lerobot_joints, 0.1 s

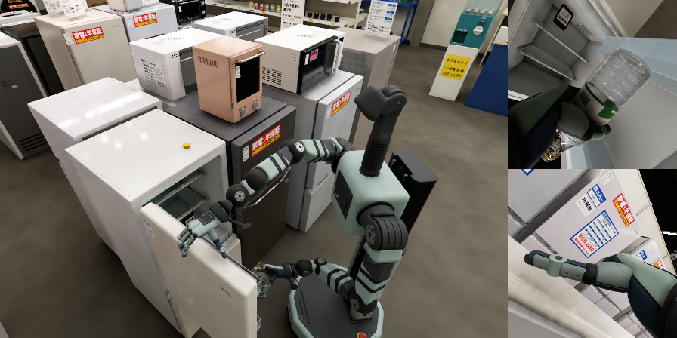R joints 118 -20 67 38 30 -1 -46, 658 230 1166, 44 30 -84, 70 48 54, 59, tips 89 -7 65, 17 68 106, 4 61 100, -10 58 95. L joints 3 17 113 92 -71 5 104, 458 135 777, 75 67 0, -67 75 1, 46, tips 13 -14 104, 18 -77 106, 4 -68 106, -11 -70 102. Torso joints 715. Camera 530 738 1870, -7 -77 -63, -99 10 0
{"right_j1.pos": 117.8, "right_j2.pos": -20.4, "right_j3.pos": 67.1, "right_j4.pos": 38.3, "right_j5.pos": 29.7, "right_j6.pos": -0.8, "right_j7.pos": -45.9, "right_grip.pos": 73, "right_thumb_x.pos": 88.7, "right_thumb_y.pos": -7.0, "right_thumb_z.pos": 65.2, "right_index_x.pos": 17.2, "right_index_y.pos": 67.7, "right_index_z.pos": 105.7, "right_middle_x.pos": 3.7, "right_middle_y.pos": 61.1, "right_middle_z.pos": 100.1, "right_ring_x.pos": -10.0, "right_ring_y.pos": 58.2, "right_ring_z.pos": 95.3, "left_j1.pos": 3.0, "left_j2.pos": 17.1, "left_j3.pos": 113.3, "left_j4.pos": 92.4, "left_j5.pos": -70.6, "left_j6.pos": 4.8, "left_j7.pos": 104.1, "left_grip.pos": 57, "left_thumb_x.pos": 13.0, "left_thumb_y.pos": -14.2, "left_thumb_z.pos": 104.3, "left_index_x.pos": 17.6, "left_index_y.pos": -77.3, "left_index_z.pos": 105.9, "left_middle_x.pos": 4.0, "left_middle_y.pos": -67.8, "left_middle_z.pos": 105.6, "left_ring_x.pos": -11.0, "left_ring_y.pos": -70.0, "left_ring_z.pos": 102.3, "t1.pos": 715.5}

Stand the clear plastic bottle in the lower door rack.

{"right_j1.pos": 117.7, "right_j2.pos": -20.4, "right_j3.pos": 67.1, "right_j4.pos": 38.2, "right_j5.pos": 29.6, "right_j6.pos": -0.8, "right_j7.pos": -45.9, "right_grip.pos": 71, "right_thumb_x.pos": 90.7, "right_thumb_y.pos": -4.9, "right_thumb_z.pos": 63.2, "right_index_x.pos": 17.3, "right_index_y.pos": 67.5, "right_index_z.pos": 105.7, "right_middle_x.pos": 3.7, "right_middle_y.pos": 62.5, "right_middle_z.pos": 101.4, "right_ring_x.pos": -10.0, "right_ring_y.pos": 60.0, "right_ring_z.pos": 96.1, "left_j1.pos": 3.4, "left_j2.pos": 16.7, "left_j3.pos": 113.4, "left_j4.pos": 90.0, "left_j5.pos": -71.1, "left_j6.pos": 3.0, "left_j7.pos": 104.7, "left_grip.pos": 38, "left_thumb_x.pos": 12.1, "left_thumb_y.pos": -27.7, "left_thumb_z.pos": 102.9, "left_index_x.pos": 17.4, "left_index_y.pos": -73.4, "left_index_z.pos": 106.5, "left_middle_x.pos": 4.3, "left_middle_y.pos": -60.7, "left_middle_z.pos": 104.4, "left_ring_x.pos": -10.0, "left_ring_y.pos": -67.0, "left_ring_z.pos": 102.3, "t1.pos": 715.5}
